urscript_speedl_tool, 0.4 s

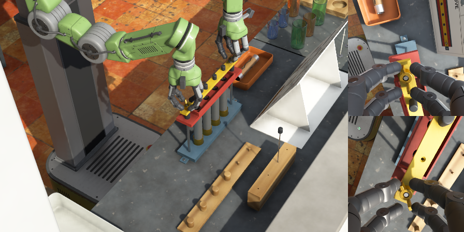R -33 1200 1246, 0 100 1, 99 0 -14, 10, tips 18 -14 147, 18 12 147, -18 14 147, -18 -12 147. L 117 1198 1458, 0 100 1, 64 0 -77, 10, tips 18 12 146, 18 -14 147, -18 -12 146, -18 13 147. Base. Camera 2147, -4 71 70, 100 6 0

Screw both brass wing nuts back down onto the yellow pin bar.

speedl(in_tool([0.001, 0.001, 0.002, 0.00, 0.00, 0.55]), a=5) # right
rq_move(255) # right
set_thumb([0.000, 0.007, 0.000]) # right
set_index([0.000, 0.000, 0.000]) # right
set_middle([0.000, -0.002, 0.000]) # right
set_ring([0.000, 0.000, 0.000]) # right
speedl(in_tool([0.001, 0.000, 0.002, 0.00, 0.00, 0.54]), a=5) # left
rq_move(255) # left
set_thumb([0.000, 0.000, 0.000]) # left
set_index([0.000, 0.000, 0.000]) # left
set_middle([0.000, 0.000, 0.000]) # left
set_ring([0.000, -0.004, 0.001]) # left
set_base([0.000, 0.000, 0.000])
